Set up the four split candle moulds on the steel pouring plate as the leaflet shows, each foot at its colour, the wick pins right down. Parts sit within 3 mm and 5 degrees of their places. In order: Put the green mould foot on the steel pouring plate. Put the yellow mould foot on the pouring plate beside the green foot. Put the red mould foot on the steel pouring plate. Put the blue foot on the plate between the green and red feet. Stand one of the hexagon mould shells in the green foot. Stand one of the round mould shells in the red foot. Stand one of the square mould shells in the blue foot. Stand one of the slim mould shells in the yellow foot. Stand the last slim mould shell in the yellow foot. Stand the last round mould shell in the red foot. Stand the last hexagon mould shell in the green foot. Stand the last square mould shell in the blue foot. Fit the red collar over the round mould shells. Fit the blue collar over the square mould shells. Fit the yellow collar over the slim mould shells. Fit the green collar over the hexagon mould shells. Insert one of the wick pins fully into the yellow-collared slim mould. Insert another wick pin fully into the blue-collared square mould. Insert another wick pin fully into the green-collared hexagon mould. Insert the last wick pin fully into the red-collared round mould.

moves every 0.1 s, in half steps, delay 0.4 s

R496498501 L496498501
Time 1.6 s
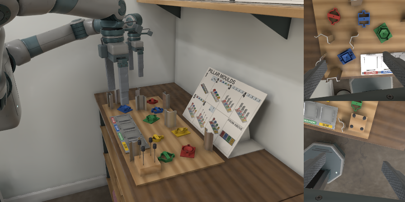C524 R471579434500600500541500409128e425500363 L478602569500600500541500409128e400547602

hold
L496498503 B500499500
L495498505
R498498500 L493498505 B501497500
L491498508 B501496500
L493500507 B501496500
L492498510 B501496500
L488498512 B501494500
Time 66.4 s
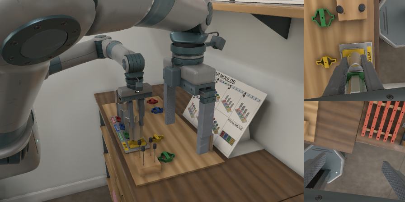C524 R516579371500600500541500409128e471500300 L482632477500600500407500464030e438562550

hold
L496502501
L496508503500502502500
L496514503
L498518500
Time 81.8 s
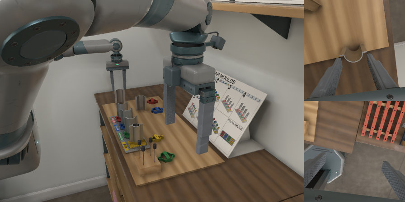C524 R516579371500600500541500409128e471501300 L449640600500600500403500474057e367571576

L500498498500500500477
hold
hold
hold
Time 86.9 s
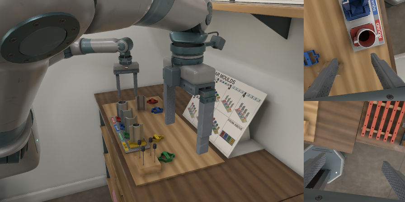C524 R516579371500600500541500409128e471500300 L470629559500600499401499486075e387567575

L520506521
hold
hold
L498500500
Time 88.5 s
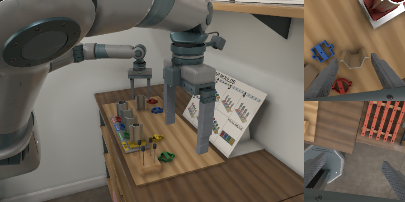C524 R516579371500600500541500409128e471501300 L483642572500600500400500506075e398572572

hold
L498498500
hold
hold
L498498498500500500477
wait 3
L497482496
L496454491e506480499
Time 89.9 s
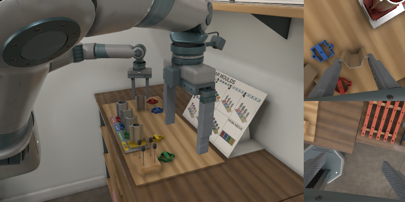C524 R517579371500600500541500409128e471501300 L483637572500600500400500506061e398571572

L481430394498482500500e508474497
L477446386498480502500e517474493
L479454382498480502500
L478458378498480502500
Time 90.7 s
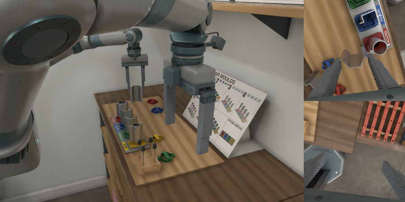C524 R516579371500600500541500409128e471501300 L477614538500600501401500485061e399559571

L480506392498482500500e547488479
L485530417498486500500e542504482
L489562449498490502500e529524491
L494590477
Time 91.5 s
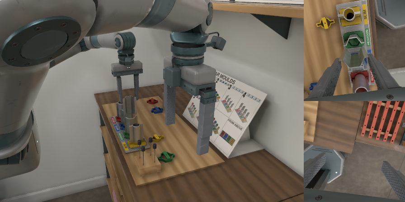C524 R517579371500600500541500409128e471501300 L472622507499600501406500467061e412558566

hold
hold
hold
L498498500
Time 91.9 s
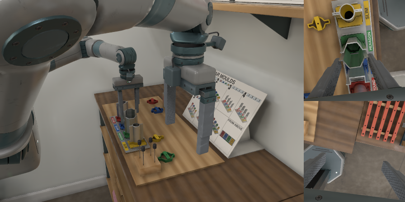C524 R516579371500600500541500409128e471501300 L472633507500600500406500467061e412565567

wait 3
L498498500
hold
hold
L499504496498500498500
L501510492
L501516492
L499520494500498500500
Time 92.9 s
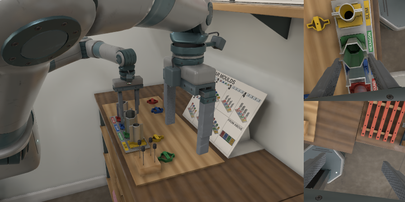C524 R516579371500600500541500409128e471501300 L472633507500600500406500467061e412566567

L498522498
L498520498
L498512500
hold
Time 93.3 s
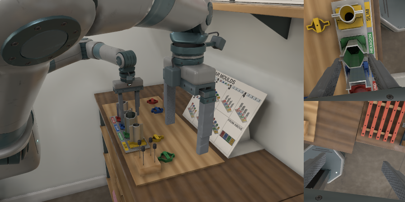C524 R516579371500600500541500409128e471501300 L473636506500600500406500466061e412567566

L498502500
hold
hold
L498498500
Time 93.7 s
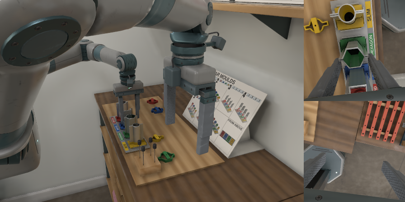C524 R516579371500600500541500409128e471501300 L473638506500600500406500466061e413569566

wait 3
L498498500500500500510
L498498500500500500508
hold
hold
L498488500
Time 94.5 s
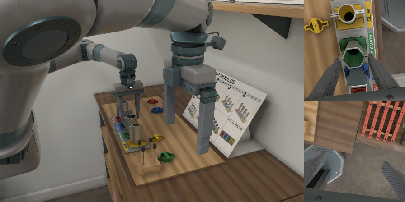C524 R516579371500600500541500409128e471501300 L473638506500600499406500466069e413569566

L496464503
L503442514500494498500
L516438534500480498500
L533450559500462500500
L550468584500444502500
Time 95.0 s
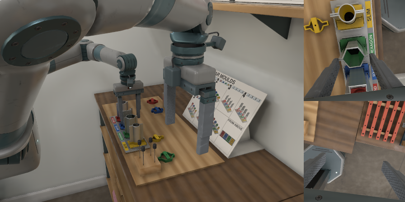C524 R517579371500600500541500409128e471501300 L473636506500600499406500466069e412568566

L561484603500434500500
L567494612502428500500e498492500
L565500614502426500500
L567502614502424500500
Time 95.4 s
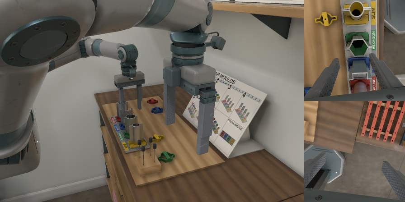C524 R516579371500600500541500409128e471501300 L478627515500600499415500448069e410564567

L567506614502424500500
L567508614502426500500
L567510614504426499500
L569510613504426497500
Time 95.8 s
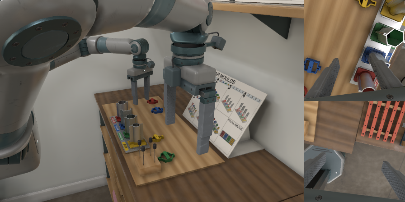C524 R516579371500600500541500409128e471501300 L490626535500600499446499416069e411563567

L567510612504426497500e559500467
L564512606504430497500
L561514599504434499500
L551518582504444499500
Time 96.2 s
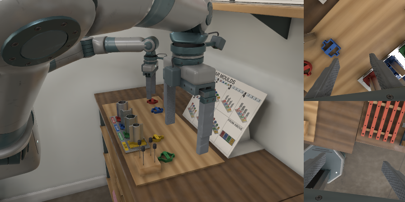C524 R517579371500600500541500409128e471501299 L501628553499600499484499401069e418564563

L538520562504458499500
L521514537504476499500
hold
hold
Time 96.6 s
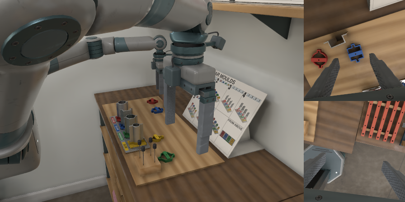C524 R516579371500600500541500409128e471501299 L513630572499600499527499404069e431565556

hold
hold
hold
hold
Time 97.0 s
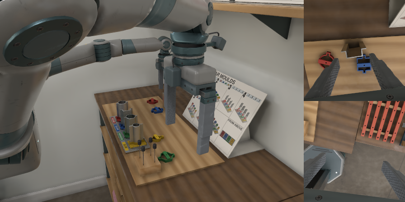C524 R517579371500600500541500409128e471501299 L517633579499600500541500409069e436566552

L497500496
hold
hold
hold
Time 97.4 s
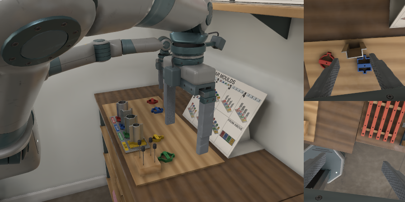C524 R517579371500600500541500409128e471501299 L517633579500600500541500409069e435566552

L498520498500500498485
L498542498
L500548500
L502538502
L502520500
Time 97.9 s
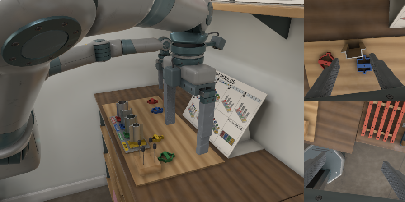C524 R516579371500600500541500409128e471501299 L517634578500600500541500409069e435567552

hold
hold
hold
hold
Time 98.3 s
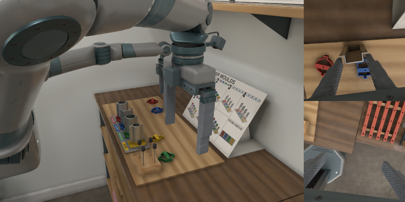C524 R517579371500600500541500409128e471501299 L517641579500600500541500409054e436571552

L498498500500500500477
hold
hold
L496498499
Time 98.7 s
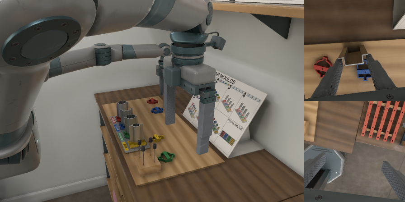C524 R516579371500600500541500409128e471501299 L517642578500600500541500409054e436571552

L495494497
L486470490500508500500
L476444478500520500500
L454426460500538500500e444460541
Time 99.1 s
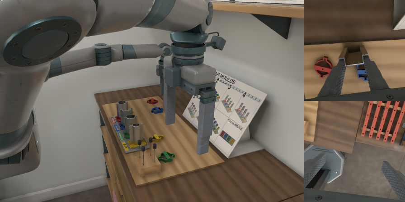C524 R517579371500600500541500409128e471501299 L517642579500600500541500409040e436571552

L432426441498556500500e424460550
L418430428498568500500e416464552
L410438421498576502500e421476545
L410444417496578503500e425476536
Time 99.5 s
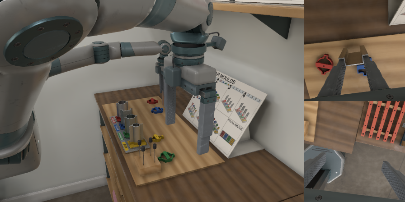C524 R517579371500600500541500409128e471501299 L513632574501600501526501403040e430567556

L409450415496580503500
L407454415496580503500
L407454413498582502500
L407458413498582502500
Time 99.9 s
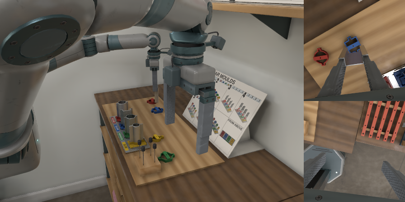C524 R516579371500600500541500409128e471500299 L500623562501600501486501401040e414561565

L405462414498582502500
L407472413498582502500e454492514
L410484417498580502500e461492511
L427508432498566502500
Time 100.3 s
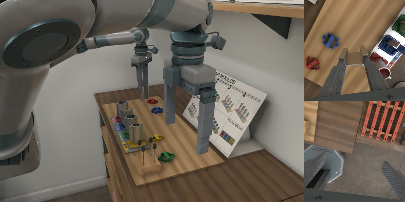C524 R516579371500600500541500409128e471501300 L481614545501600501435501424040e402559570

L446536451498548502500
L469572473498526502500
L486596488
L495596497
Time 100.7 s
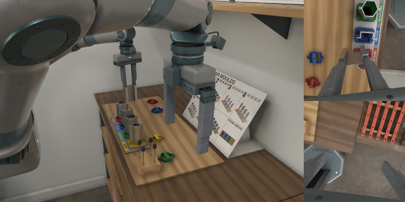C524 R516579371500600500541500409128e471500300 L468612532501600501410501457040e394558572

L498576498
L498544498
hold
L498504498
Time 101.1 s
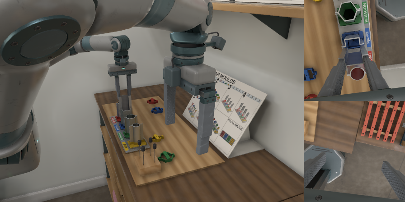C524 R517579371500600500541500409128e471501300 L465627529500600500405500467040e392565573

hold
hold
L501502494
L502508487
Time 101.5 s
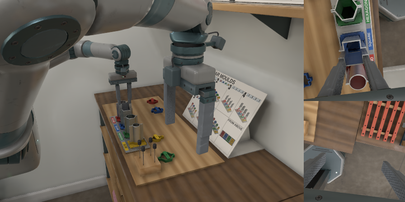C524 R516579371500600500541500409128e471500300 L464633529500600500405500467040e392568574

L502516487
L501518492
L500520498
L500518498e502506500
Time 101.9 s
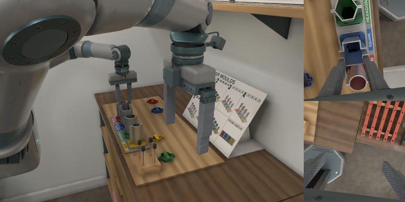C524 R516579371500600500541500409128e471501300 L465634528500600500405500467040e393568573

L498514498e502502500
hold
hold
hold
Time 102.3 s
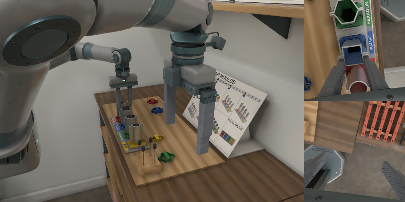C524 R516579371500600500541500409128e471500300 L465637527500600500405500467040e393570573

L498500500500500500526
hold
hold
L498500498
L498482500
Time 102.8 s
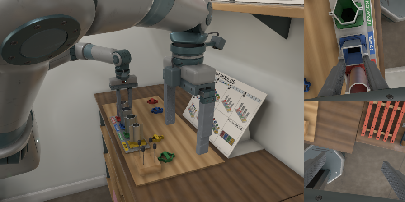C524 R516579371500600500541500409128e471500300 L465638527500600500406500467040e393570573

L498454502
L505434517500492500500
L515434538500482500500
L528452564500468500500
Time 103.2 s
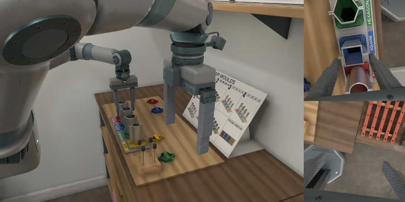C524 R516579371500600500541500409128e471500300 L465638527500600500406500467066e393570573

L540478588500456500500
L550502605500446500500e506500499
L553520610500442500500e513504496
Re503502504 L553530612502442500500
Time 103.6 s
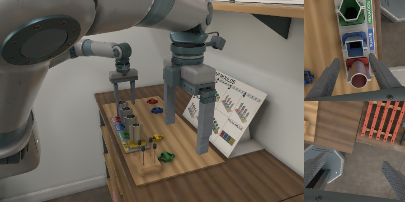C524 R516579371500600500541500409128e471500300 L467628532500600500408500461066e393565573

L553538610502444500500
L555538610502444498500
L552546608502444498500
L552546608504444499500
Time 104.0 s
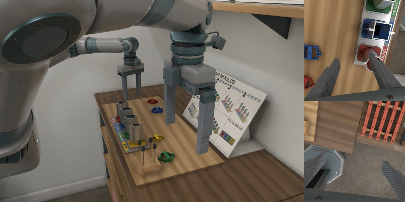C524 R516579371500600500541500409128e471501300 L477630553499600499429499430066e394566573

L552546608504444499500
L552546606504444499500
L552546606504444499500
L546544595504450499500
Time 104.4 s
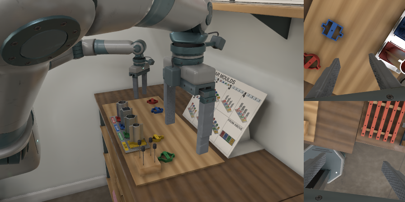C524 R516579371500600500541500409128e471501300 L486636570500600498453498412066e402569571

L539538578504460497500
L524526553504474497500
L511512526504486499500
hold
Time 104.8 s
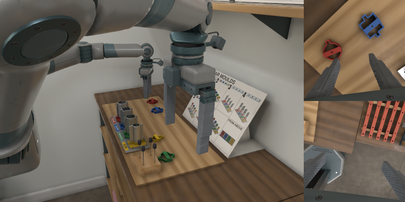C524 R516579371500600500541500409128e471501299 L495645589499600499486498401066e416573565

L500500500
hold
hold
L500520500
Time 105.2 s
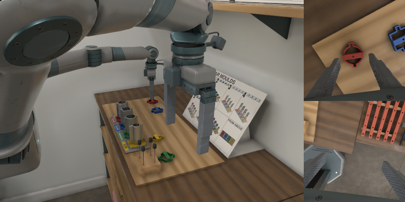C524 R516579371500600500541500409128e471501299 L499649598500600499502499400066e423576561

L500538498
L498548498
L498540498
L498524498
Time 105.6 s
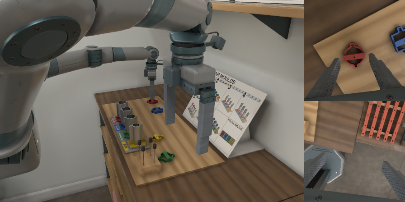C524 R516579371500600500541500409128e471501299 L499649598500600500502500400066e423576561

L498508498
hold
hold
L498498498500500498477
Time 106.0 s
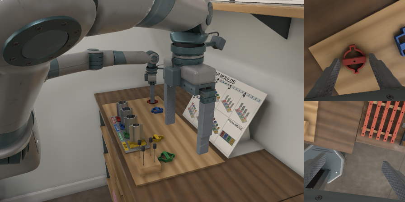C524 R516579371500600500541500409128e471501299 L500658598500600500502500400066e424580560

hold
hold
hold
L495484495
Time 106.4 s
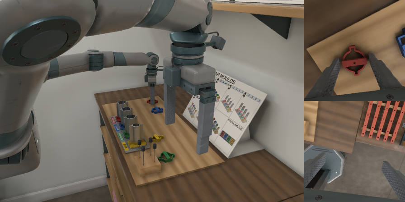C524 R516579371500600500541500409128e471501299 L500658598500600500502500400052e424581560

L490458488500498500500
L479434473500496500500e466460524
L463420452500492500500
L447422430500488500500
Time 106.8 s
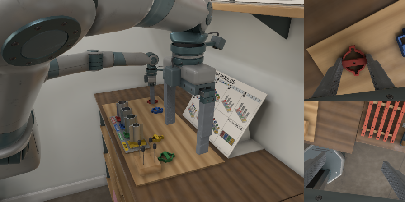C524 R517579371500600500541500409128e471501299 L499657598500600500502500400052e423580560

L436430418498486500500
L433440411496484503500
L433448409496484503500
L430454405496484503500
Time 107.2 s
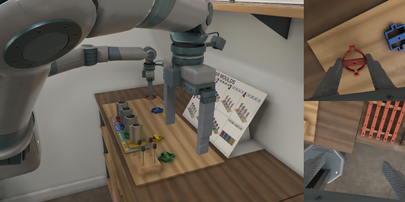C524 R516579371500600500541500409128e471501299 L494646591501600501506501400052e411573567

L430456403496484501500e442480517
L428458403496484501500
L428460403498482502500
L428466405498482502500
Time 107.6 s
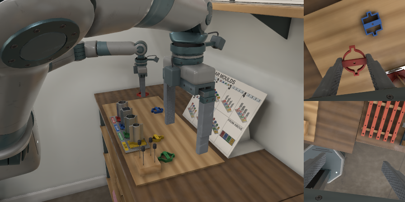C524 R516579371500600500541500409128e471501300 L483636575501600501516501401052e397569572

L432474407498484502500
L441488419496486503500
L454506439
L473514462498494500500
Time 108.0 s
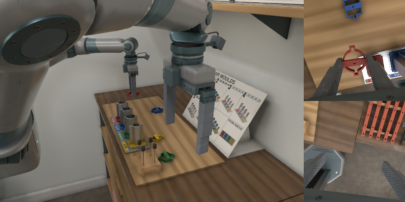C524 R516579371500600500541500409128e471500300 L469628556501600501528501404052e386566575

L487512482
L495504493
hold
hold
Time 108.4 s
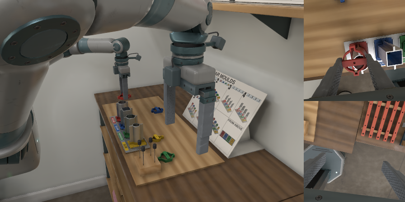C524 R516579371500600500541500409128e471500300 L462629547500600501532501405052e382566575

L492502491
L487506484
L487508484
L492510487498500500500
L497514492
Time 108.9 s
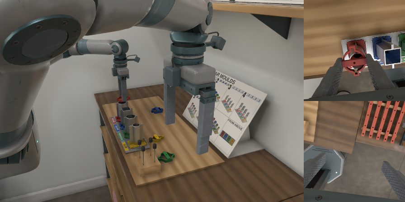C524 R516579371500600500541500409128e471500300 L461630546500600500533500406052e381567575

L497518496
L498518498
L498516498e502502500
L498510498e504500499
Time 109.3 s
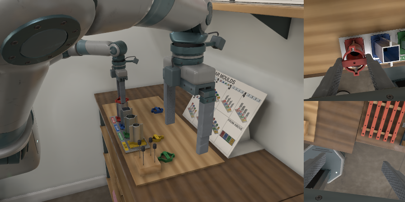C524 R516579371500600500541500409128e471500300 L459632543500600500533500406052e381568576

Le504498499
hold
hold
L500500500500500500510
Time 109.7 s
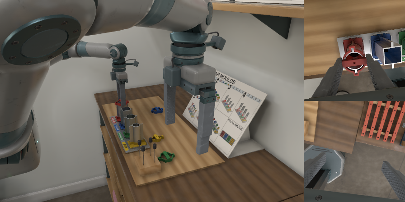C524 R516579371500600500541500409128e471500300 L459635543500600499533500406052e381568576

hold
hold
L498498498
L498494498
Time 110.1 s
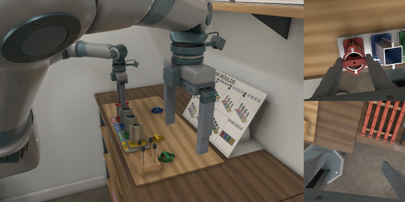C524 R516579371500600500541500409128e472500300 L459635543500600500533500406052e381568576

L500472500
L505452503
L525450512
L547468522
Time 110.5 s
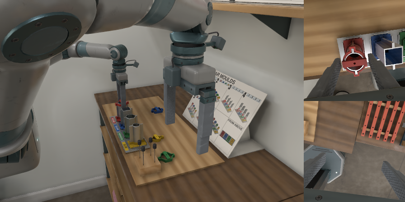C524 R516579371500600500541500409128e472500300 L459635543500600500533500406062e381568576

L574496535
L591520544e576504484
L598538549e580512481
L599546551e584518479
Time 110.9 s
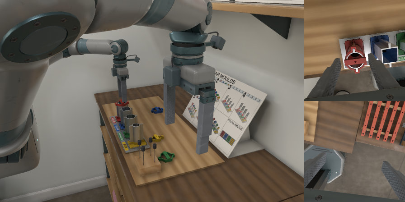C524 R516579371500600500541500409128e472500300 L465628546500600499533500406062e384566575

Re503500504 L596552550e585520474
L596558550
L594558550
L592554546
